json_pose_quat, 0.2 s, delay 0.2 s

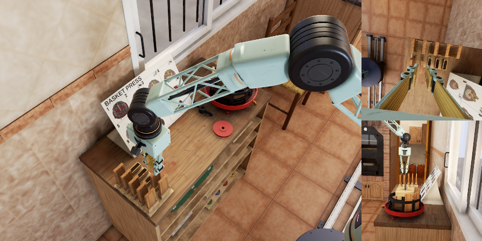R 836 440 1043, 0 0 -100, 100 1 0, 24. Camera 375 819 2051, 41 -47 -78, -77 -64 -1
{"arm": {"position": [0.836, 0.440, 1.043], "rotation": [0.001, 0.704, 0.710, 0.000], "gripper": 0.024}}

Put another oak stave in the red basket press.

{"arm": {"position": [0.836, 0.439, 1.032], "rotation": [0.000, 0.704, 0.711, 0.001]}}
